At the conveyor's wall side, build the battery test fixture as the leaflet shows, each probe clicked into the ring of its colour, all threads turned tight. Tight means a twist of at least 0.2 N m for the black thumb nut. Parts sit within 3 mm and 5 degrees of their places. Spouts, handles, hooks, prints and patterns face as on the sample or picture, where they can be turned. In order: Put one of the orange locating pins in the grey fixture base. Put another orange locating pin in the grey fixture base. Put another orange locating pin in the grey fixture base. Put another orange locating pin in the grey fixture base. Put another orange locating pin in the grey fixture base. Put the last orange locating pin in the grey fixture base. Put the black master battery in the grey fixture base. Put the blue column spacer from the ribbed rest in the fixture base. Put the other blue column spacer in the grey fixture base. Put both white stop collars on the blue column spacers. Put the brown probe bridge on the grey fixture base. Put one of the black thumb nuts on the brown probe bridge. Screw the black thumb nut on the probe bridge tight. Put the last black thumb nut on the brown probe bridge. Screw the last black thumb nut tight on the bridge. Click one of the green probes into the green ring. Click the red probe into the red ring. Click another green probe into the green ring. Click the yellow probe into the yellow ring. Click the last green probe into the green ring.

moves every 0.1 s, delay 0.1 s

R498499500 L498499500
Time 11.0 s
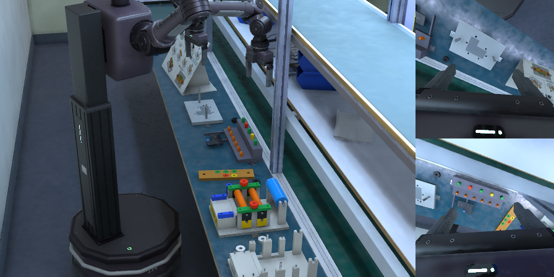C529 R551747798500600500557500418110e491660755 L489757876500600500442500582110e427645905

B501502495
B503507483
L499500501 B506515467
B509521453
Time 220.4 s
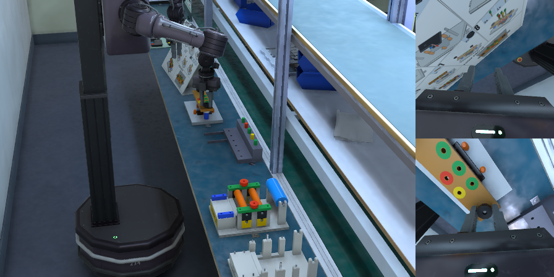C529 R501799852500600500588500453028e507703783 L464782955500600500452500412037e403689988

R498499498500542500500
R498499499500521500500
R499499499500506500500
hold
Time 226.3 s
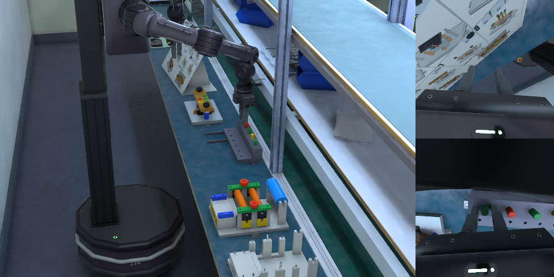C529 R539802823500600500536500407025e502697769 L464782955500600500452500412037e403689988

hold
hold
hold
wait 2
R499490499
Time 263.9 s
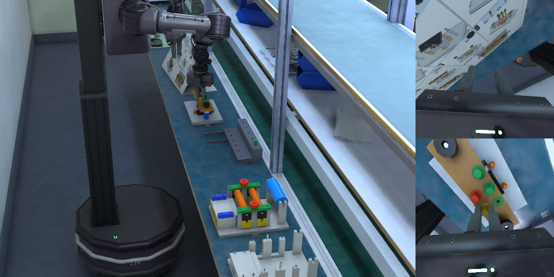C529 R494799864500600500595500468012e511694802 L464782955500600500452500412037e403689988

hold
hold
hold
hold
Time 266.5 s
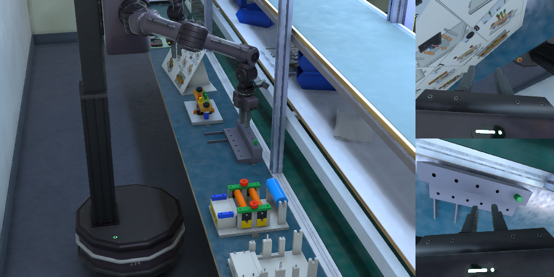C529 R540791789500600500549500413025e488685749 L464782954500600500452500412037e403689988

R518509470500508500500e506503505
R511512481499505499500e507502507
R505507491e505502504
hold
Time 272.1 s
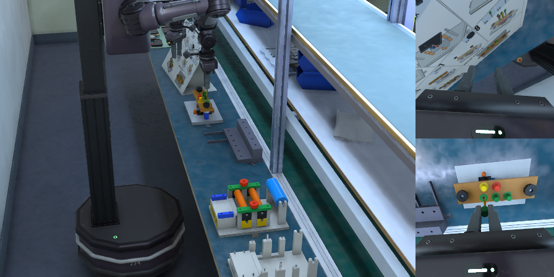C529 R501783865500600500480500598012e509672804 L464782955500600500452500412037e403689988

R499499499
hold
hold
R500499498
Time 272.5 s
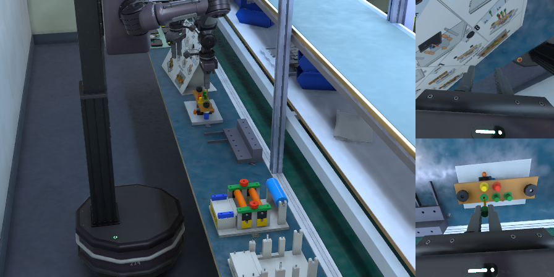C529 R501783865500600500480500598012e509672804 L464782955500600500452500412037e403689988

R500499497
hold
hold
hold
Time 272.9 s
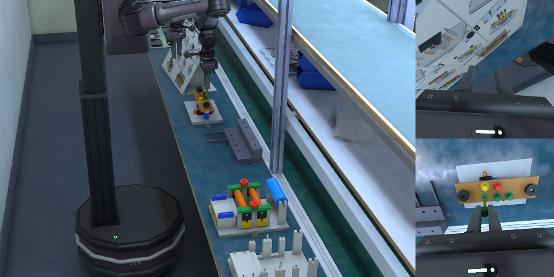C529 R501783865500600500480500598012e509672804 L464782955500600500452500412037e403689988

R499502500
R499505500
R499507499
R499507499
R499508499
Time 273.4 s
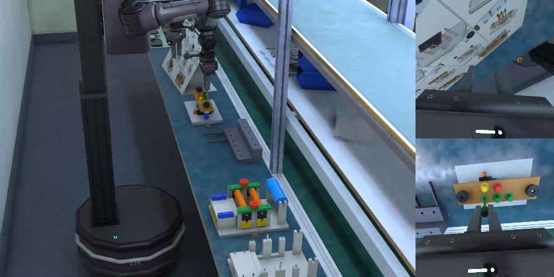C529 R501785865500600500480500598012e510673804 L464782955500600500452500412037e403689988

R499508499
R499505499
hold
hold
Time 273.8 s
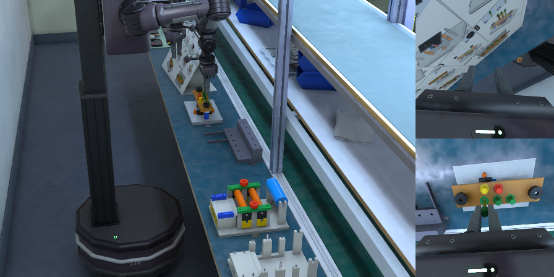C529 R501788865500600500480500598012e510676805 L464782955500600500452500412037e403689988

R500511499
R500522499
R499525499
R499522499
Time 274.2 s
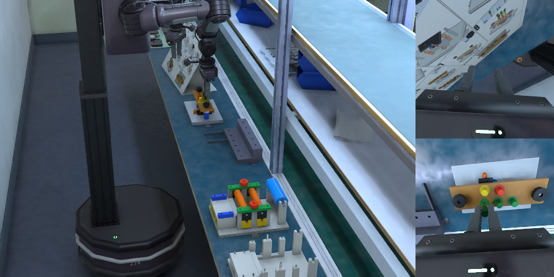C529 R501793865500600500480500598012e510679806 L464782955500600500452500412037e403689988

R499518499
R500514499
R500513499e500514502
hold
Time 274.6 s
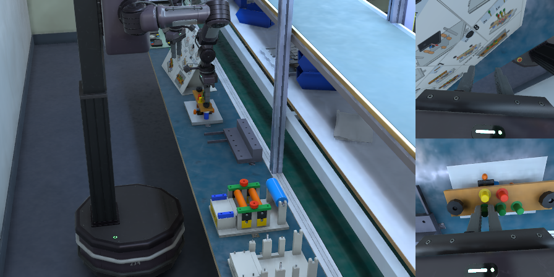C529 R501799865501600500480500598012e511683808 L463781954500600500452500412037e403689988

hold
hold
R500505499
R500499499
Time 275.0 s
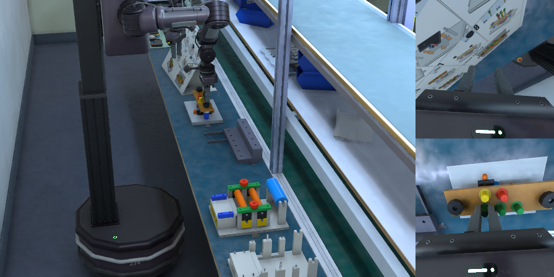C529 R501799865500600500480500598012e511684807 L464782954500600500452500412037e404690988

R499498499
hold
R500497500
hold
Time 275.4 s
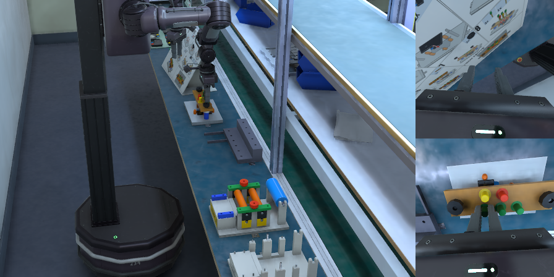C529 R501799865500600500480500598012e511684807 L464782955500600500452499412037e403690988

R500497500500500500510
R500497500500500500507
hold
hold
hold
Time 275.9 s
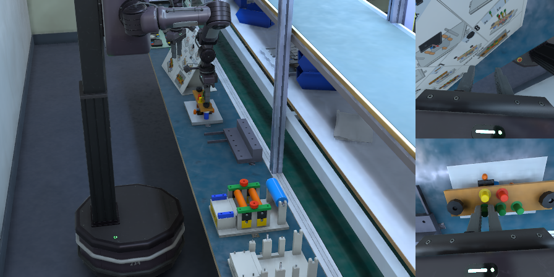C529 R501799865500600500480500598012e511684807 L464782955500600500452500412037e403690988

hold
hold
R499500498
hold
hold
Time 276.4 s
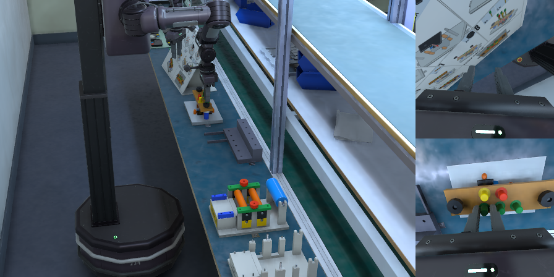C529 R501798865500600500480500598019e511683807 L464782955500600500452500412037e403690988

hold
hold
R499487499 Le504492500
R499475497500500500540
R500473485500500500540
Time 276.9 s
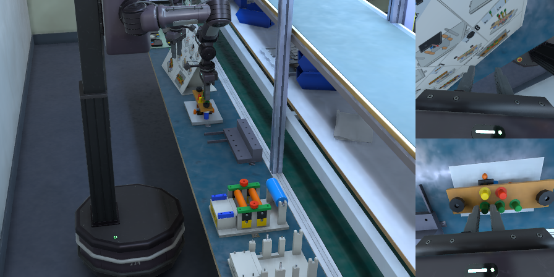C529 R501794865500600500480500598019e511682807 L464782955500600500452500412037e403689988

R500478469500500500540
R502481459500500500540
R501485455500500500540
R501486454500500500540e488496450
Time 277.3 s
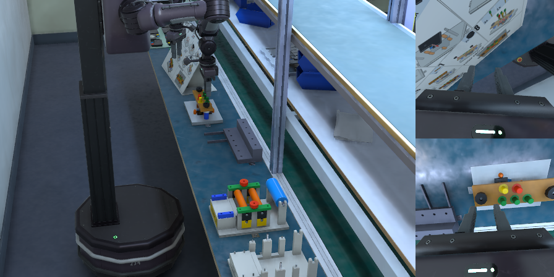C529 R502785851500600500480500598041e509674793 L464782954500600500452500412037e404688988

R501486456500500500540e484500448
R501489464500500500531e484503457
R500492474e487506469
R500496486e493505484
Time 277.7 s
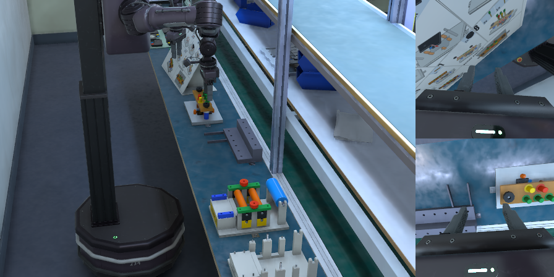C529 R502780834500600501480500598075e503673772 L464782954500600500452500412037e403688988

hold
hold
hold
hold
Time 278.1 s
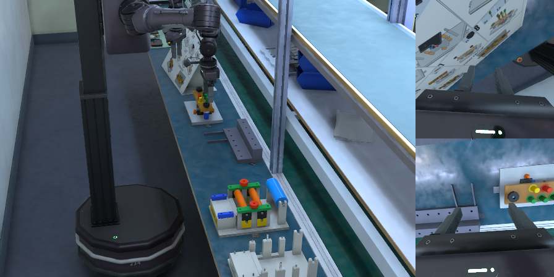C529 R503779832500600500480500598090e501674768 L464782955500600500452500412037e403688988

hold
hold
hold
hold
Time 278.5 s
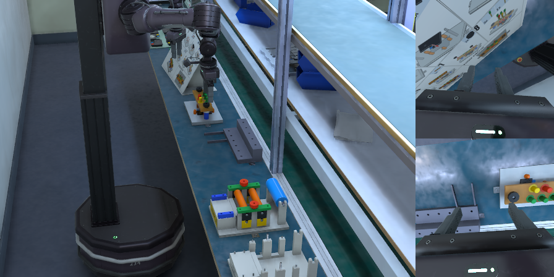C529 R502780832500600500480500598090e501674768 L464782954500600500452500412037e403688988

hold
hold
hold
hold
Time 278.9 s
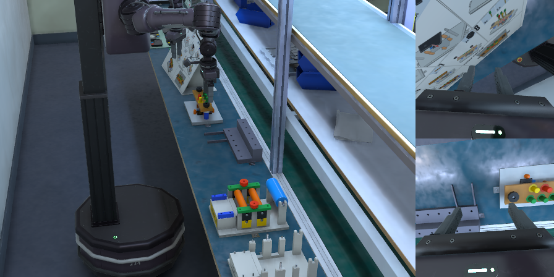C529 R503780832500600500480500598090e501674768 L464782955500600500452500412037e403688988

done
